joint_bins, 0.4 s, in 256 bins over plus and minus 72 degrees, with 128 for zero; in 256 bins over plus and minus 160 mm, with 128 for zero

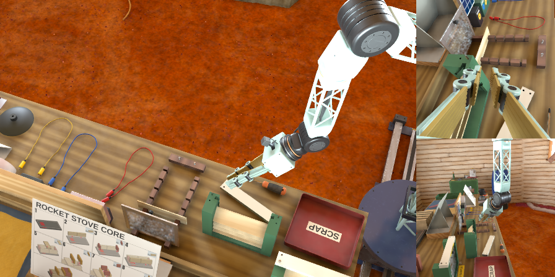R joints -33 57 122 3 -47 30, 772 462 221, 64 37 -67, 15 -92 -37, 20. Torso joints 334. Base. Camera 539 1312 1822, 20 -51 -84, -93 -36 0

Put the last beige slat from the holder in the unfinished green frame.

121 132 112 174 133 81 29 128 128 128 128
